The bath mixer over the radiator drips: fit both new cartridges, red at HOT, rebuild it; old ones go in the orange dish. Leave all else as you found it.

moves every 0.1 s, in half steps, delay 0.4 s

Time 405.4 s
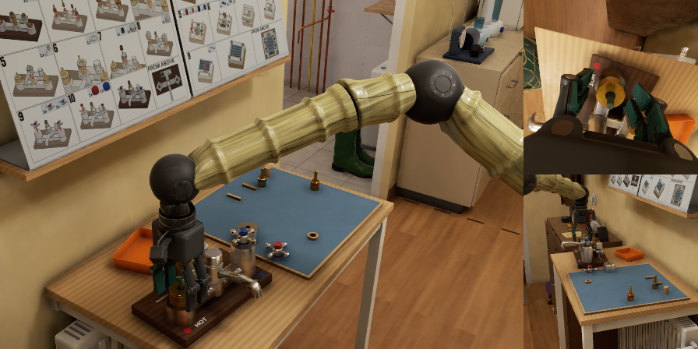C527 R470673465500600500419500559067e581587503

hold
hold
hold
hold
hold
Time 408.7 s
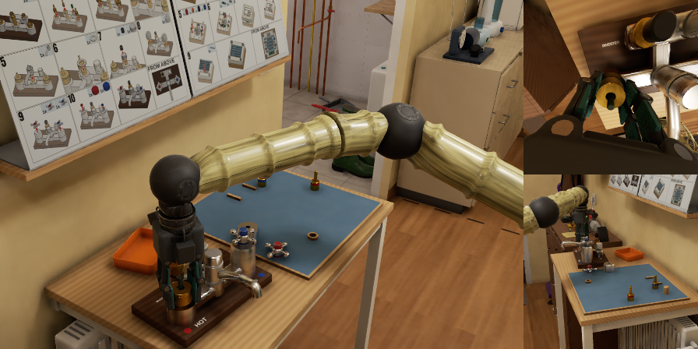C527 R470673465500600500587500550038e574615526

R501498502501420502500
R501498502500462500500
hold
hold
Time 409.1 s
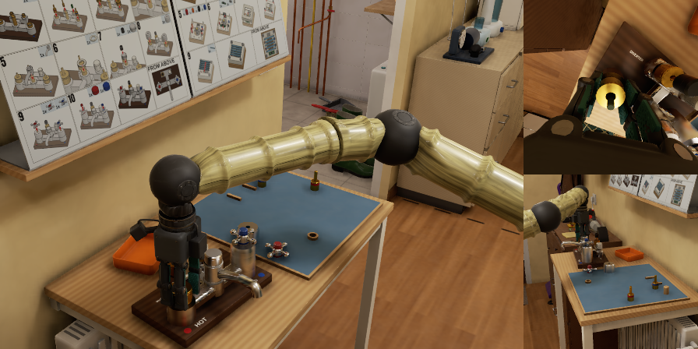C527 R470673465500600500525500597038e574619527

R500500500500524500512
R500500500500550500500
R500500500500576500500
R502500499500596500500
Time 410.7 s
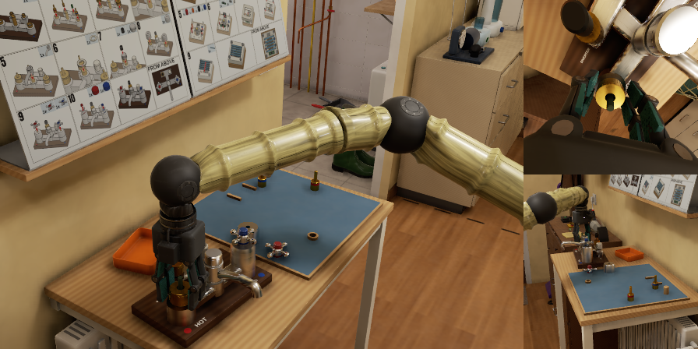C527 R471673465500600500591500458050e575612524

R501498497500604500500
R501498497500602500500
R500500500500604500500
R500500500500604500500
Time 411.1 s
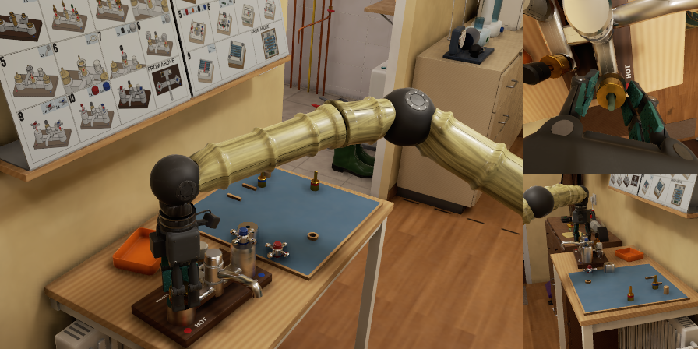C527 R470673465500600500533500406050e576606521

R500498500500604500500
R500498500500604500500
R500498500500602500500
R500500500500602500500e509468472
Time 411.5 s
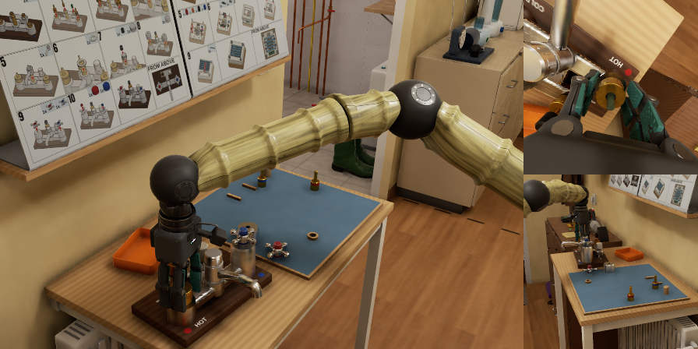C527 R471673465500600500456500410050e578601518

R502500499500604500500
R501498497500604500500
R500498500500602500500
R500498500500596500500
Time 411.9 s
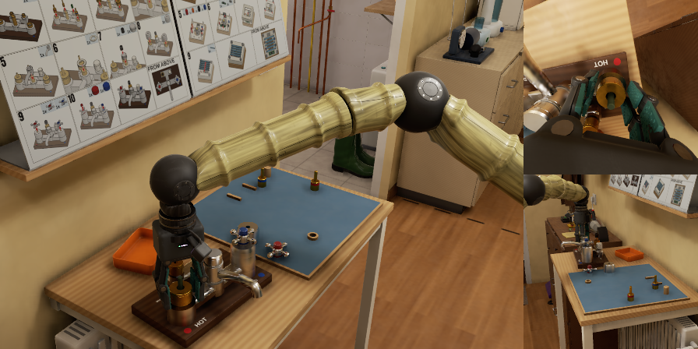C527 R470673465500600500405500468050e579595513

R502498499500560500500
hold
R500500500500502500500
hold
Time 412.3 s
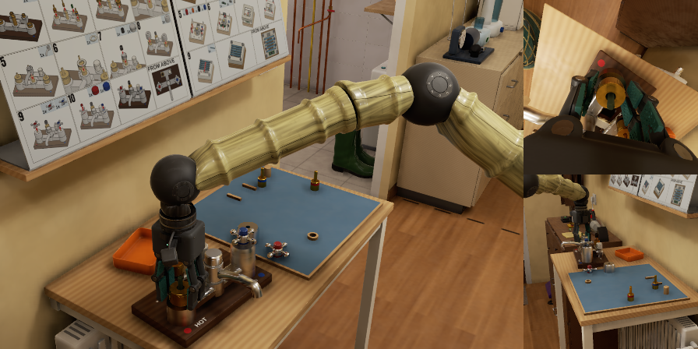C527 R470673465500600500410500544050e580589506

R499500498500496500478
R499498498500476500500
R500498500500452500500
R500498500500426500500
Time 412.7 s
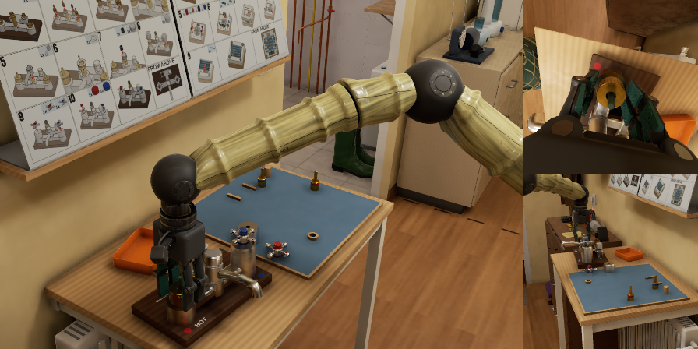C527 R471673465500600500420500559050e581587504

R500498500501406502500
R500498500501398502500
R500498500501396502500
R500498500501396502500
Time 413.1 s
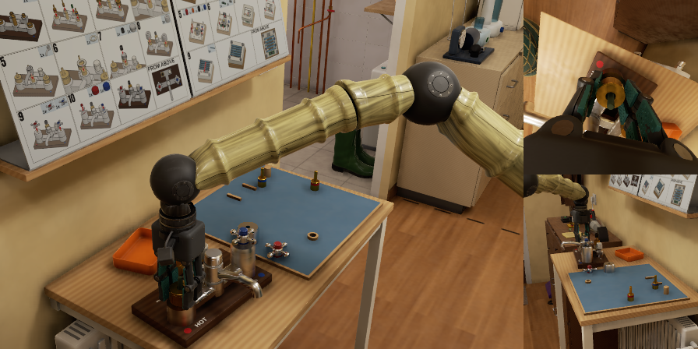C527 R470673465500600500407500537038e580588506

R500498500500396500500
R500500500500396500500
R500500500500396500500e496524520
R500500500500396500500
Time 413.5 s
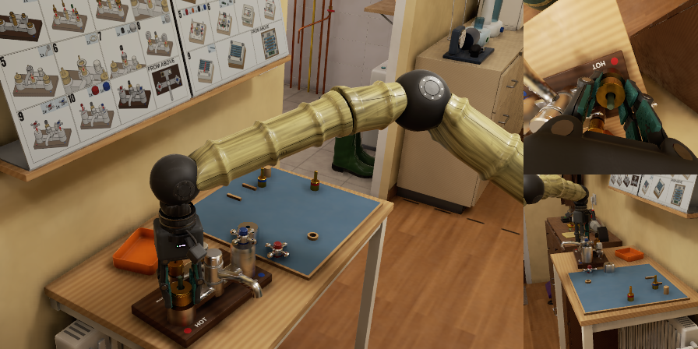C527 R471673465500600500408500462038e579594512

R500500500500394500500
R500500500500396500500
R500500500500396500500
R500500500500396500500
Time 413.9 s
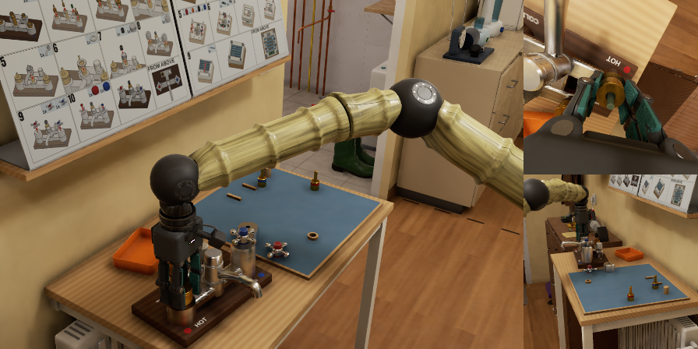C527 R471673465500600500462500407038e578600517

R500500500500396500500
R500500500500396500500
R500500500500396500500
R500500500500396500500
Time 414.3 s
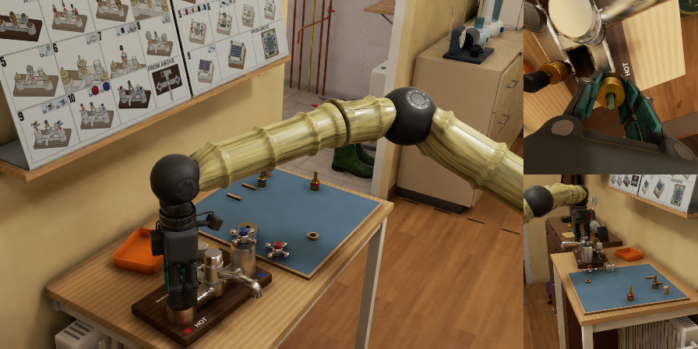C527 R471673465500600500540500408038e577606521

R500500500500396500500
R500500500500396500500
R500500500500396500500
R500500500501394502500
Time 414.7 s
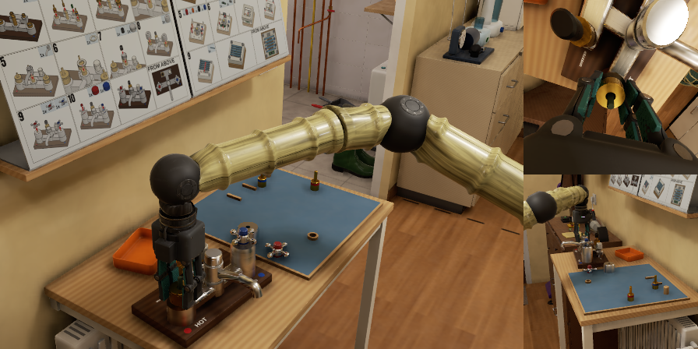C527 R471673465500600500593500463038e575611524

R500500500501394502500
R500500500501396502500
R500500500501396502500
R500500500501396502500
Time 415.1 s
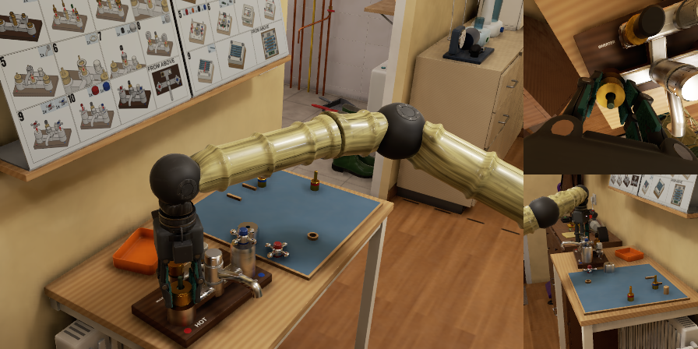C527 R470673465500600500591500541038e574616526

R500500500500402500500
R500500500500440500500
R501500502501480502500
hold
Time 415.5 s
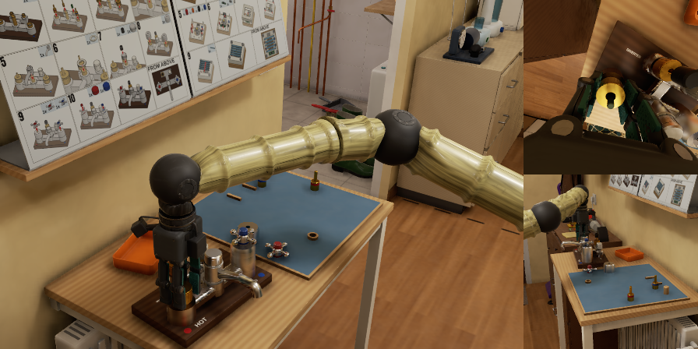C527 R470673465500600500535500594038e574619527

hold
R500502500500524500511
R500502500500550500500
R500502500501576502500
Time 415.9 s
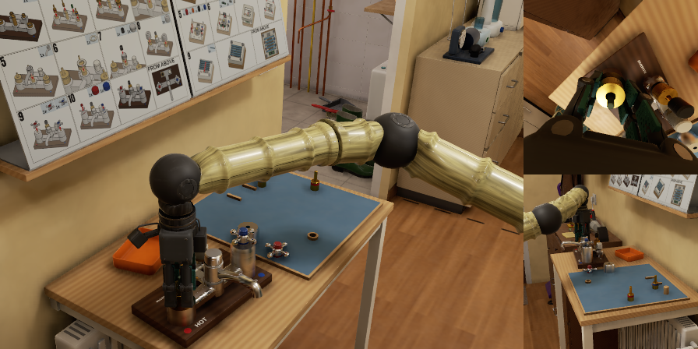C527 R470673465500600500499500600038e573622527

R502500499501594502500
R502498499498602501500
R500500500498604501500
R500498500500604500500
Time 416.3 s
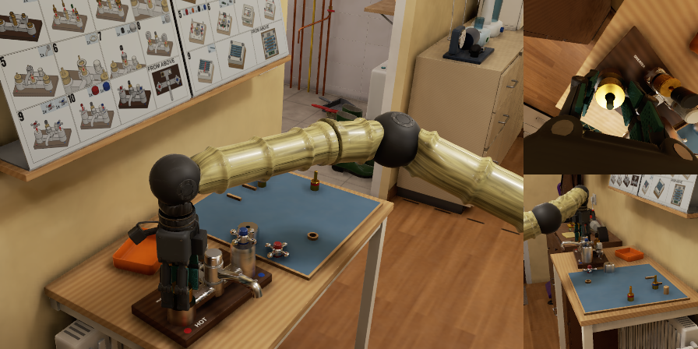C527 R470673465500600500524500597049e573621527

R501498497500604500500
R501498497500604500500
R500500500500604500500e506474489
R500498500498604501500
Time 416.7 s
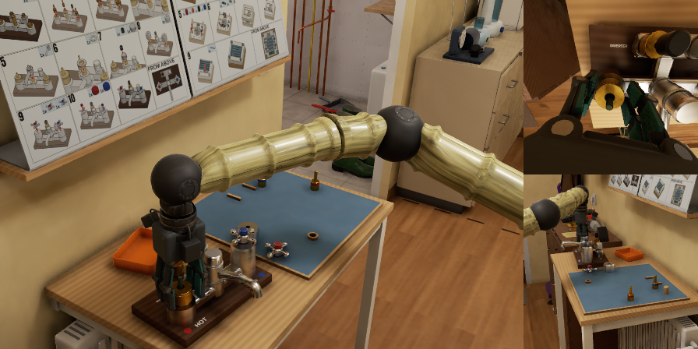C527 R470673465500600500585500553049e574617527

R499498498498604501500
R500498500500604500500
R500500500500604500500
R501500497500604500500
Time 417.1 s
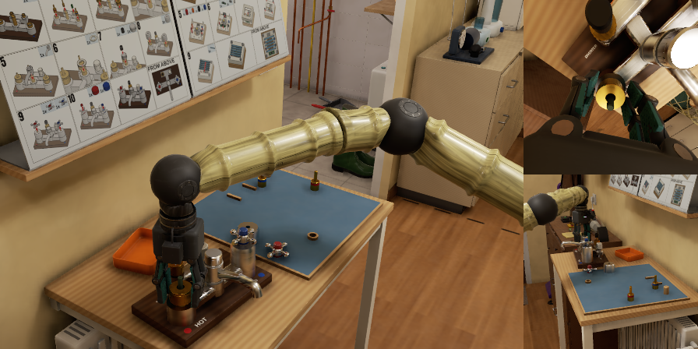C527 R470673465500600500597500476049e575613525

R502498499498602501500
R500500500500604500500
R500498500500604500500
R501498497500604500500
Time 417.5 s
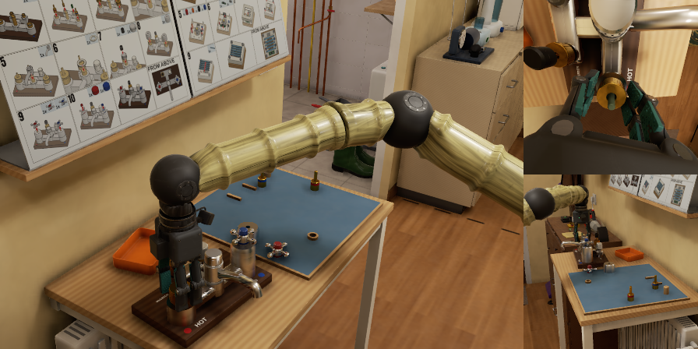C527 R470673465500600500551500414049e576608522

R502498499500602500500e506470480
R500498500500604500500
R499500498498604501500
R499500498500604500500
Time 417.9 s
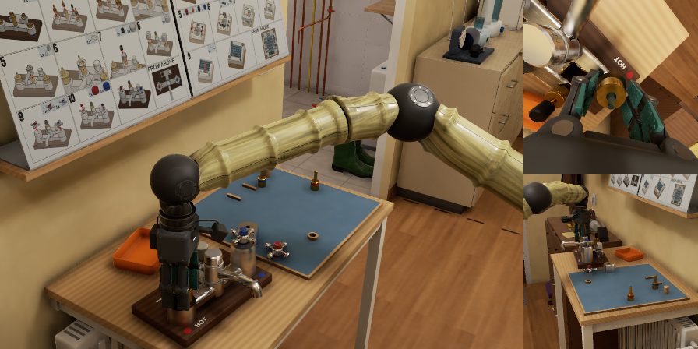C527 R470673465500600500475500403049e577603519

R500500500500604500500
R502498499500604500500
R502498499500604500500e509468465
R500498500500604500500
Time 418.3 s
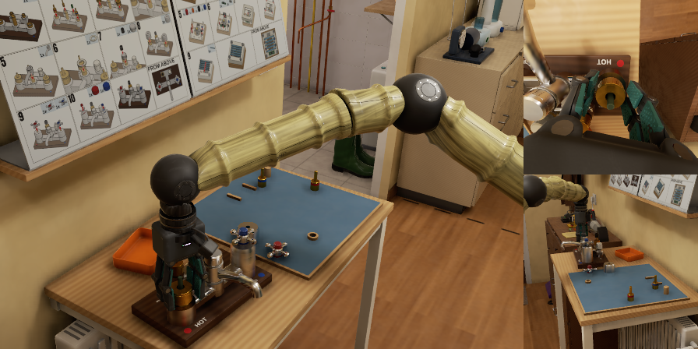C527 R470673465500600500414500450049e579597515

R499498498500596500500
R500498500500560500500
hold
hold
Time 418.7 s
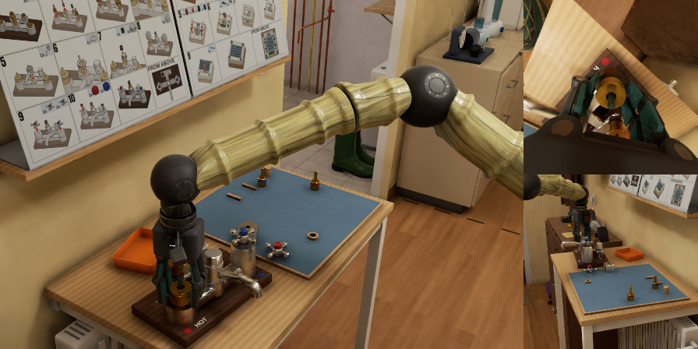C527 R471673465500600500404500527049e580590509

R500502500500500500500
hold
hold
R499498498500476500478
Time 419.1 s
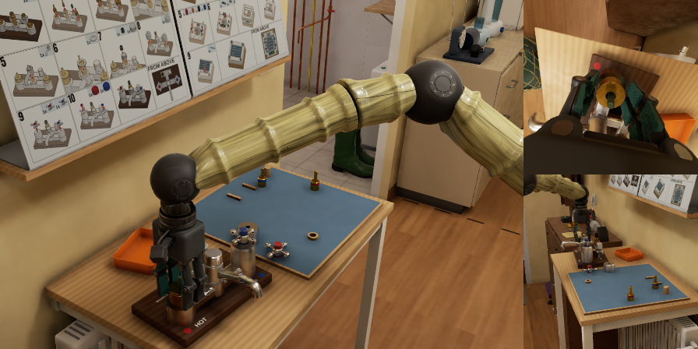C527 R470673465500600500420500559049e581587504

R501496497500450500500
R500498500500424500500
R500498500500406500500
R500500500500398500500
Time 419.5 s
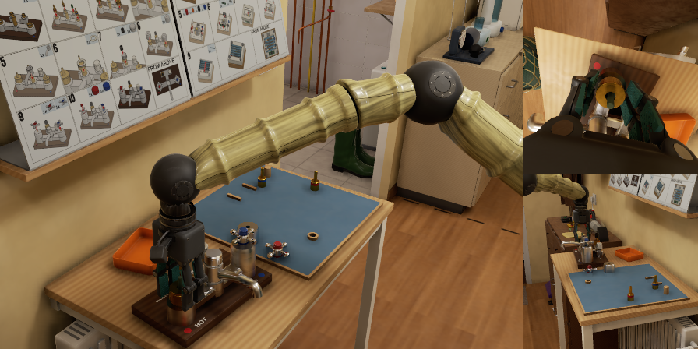C527 R470673465500600500418500558049e581587504

R500500500500396500500
R500500500500396500500
R500500500500396500500
R500500500500396500500
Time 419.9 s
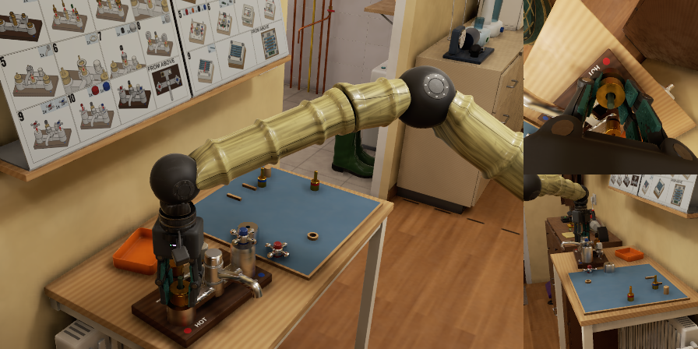C527 R470673465500600500400500501038e580591509

R500500500500396500500
R500500500500396500500
R500500500501396502500e496518515
R500500500501396502500
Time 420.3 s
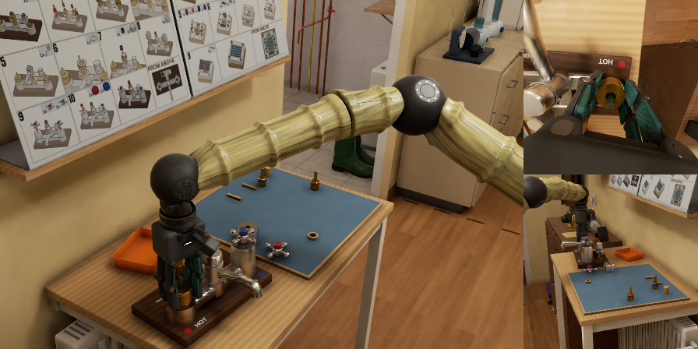C527 R471673465500600500430500429038e578597515

R500500500501396502500
R500500500501396502500
R500500500501396502500
R500500500501396502500
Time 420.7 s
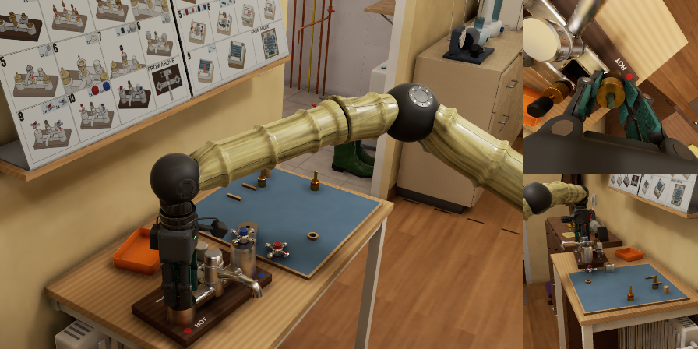C527 R471672465500600500501500400038e577603520

R500500500501396502500
R500500500501396502500
R500500500501396502500
R500500500501396502500
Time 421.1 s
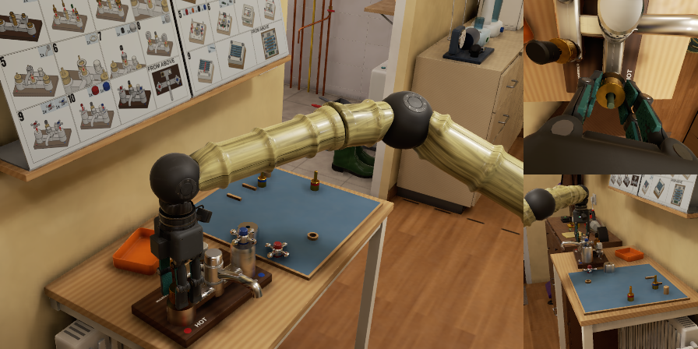C527 R471672465501600500572500430038e576608523

R500500500501396502500
R500500500501396502500
R500500500500396500500
R500500500498396501500
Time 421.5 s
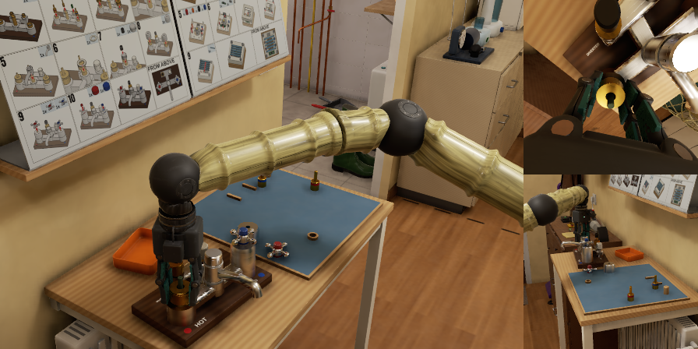C527 R470672465501600500600499502038e575613525

R500500500498396501500
R500500500500396500500
R500500500500404500500
R500500500498440501500
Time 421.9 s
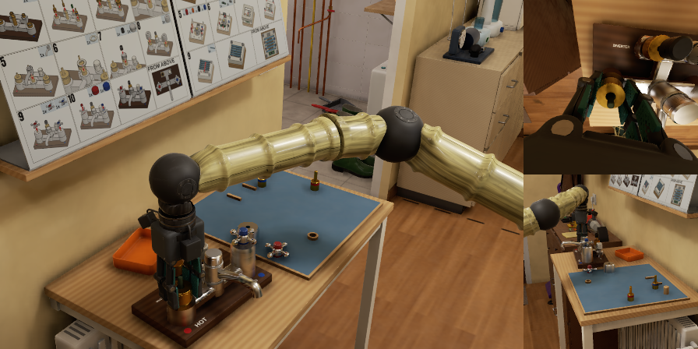C527 R470672465500600500569499573038e574617526

R501500502500478500500
hold
hold
R500502500500524500512
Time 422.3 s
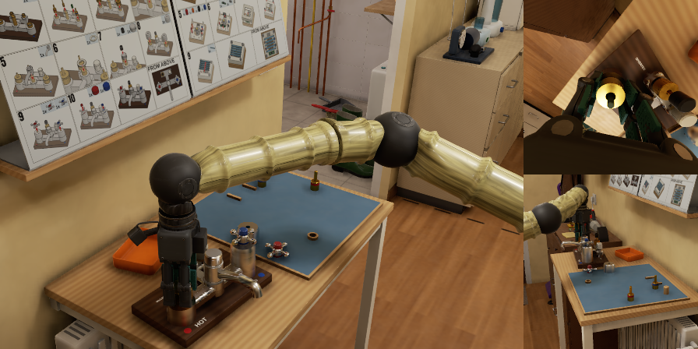C527 R470672465500600500503500600038e573621527

R500502500500550500500
R500502500498576501500
R502500499498596501500
R502498499500602500500
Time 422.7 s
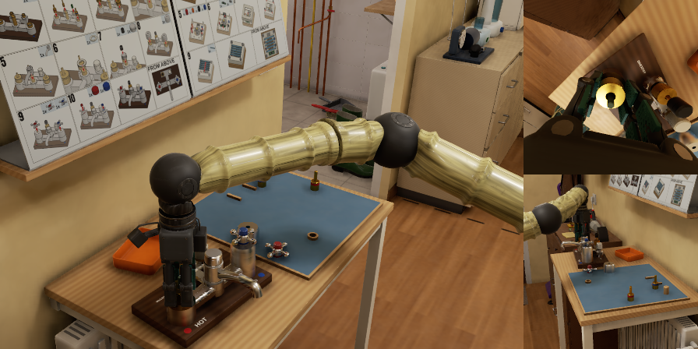C527 R470672465500600500501500600038e573621527

R501500497500604500500
R499500498500604500500
R500498500500604500500
R500498500498604501500
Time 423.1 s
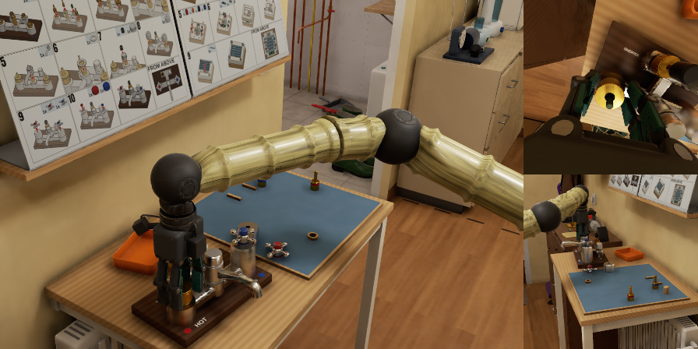C527 R471673465500600500559500581050e574619527

R502498499498604501500
R502498499500604500500
R499500498500602500500
R499500498500604500500
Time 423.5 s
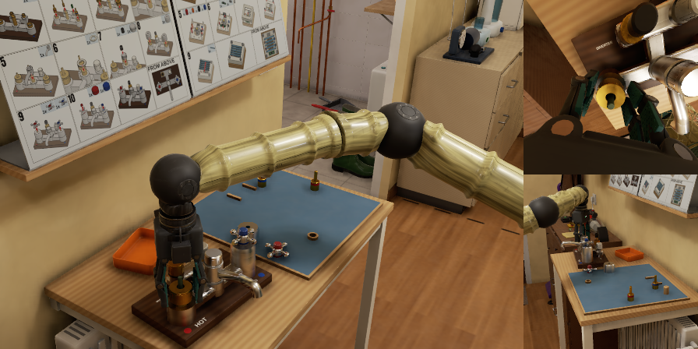C527 R470673465500600500599500515050e574615526

R500498500500604500500e507472486
R502498499498604501500
R502498499498604501500
R500500500500604500500
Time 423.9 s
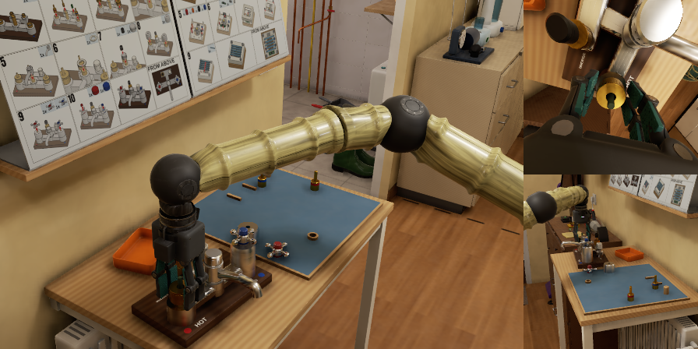C527 R470673465500600500581500441050e575611524

R500500500500604500500
R499498498500604500500
R500498500500604500500
R500498500500604500500
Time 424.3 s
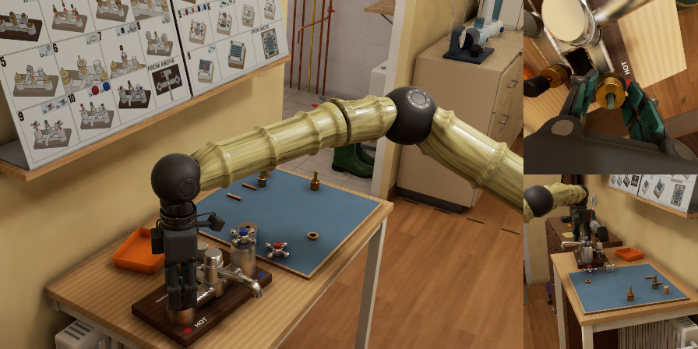C527 R471673465500600500514500401050e577605521

R502500499500602500500
R501500497500602500500e508468474
R500498500498604501500
R500498500500604500500
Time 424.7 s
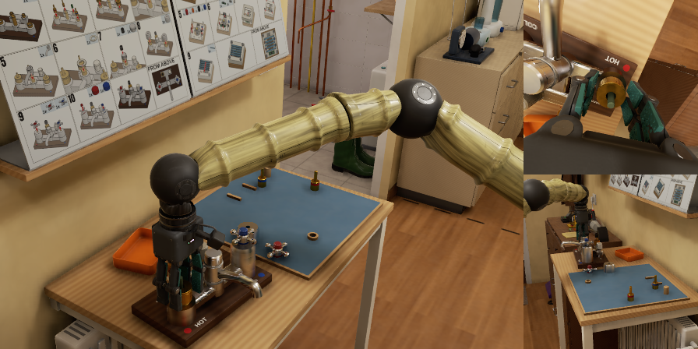C527 R470673465500600500439500421050e578600517

R500498500500604500500
R499500498500604500500
R502498499500596500500
R502500499500560500500
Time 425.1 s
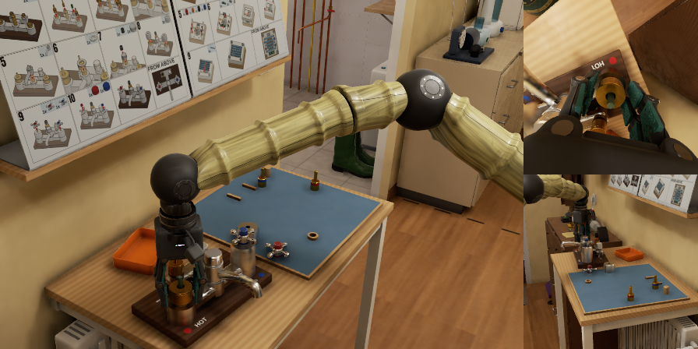C527 R470673465500600500401500487050e579594513

R500498500
hold
hold
R502498499500476500478
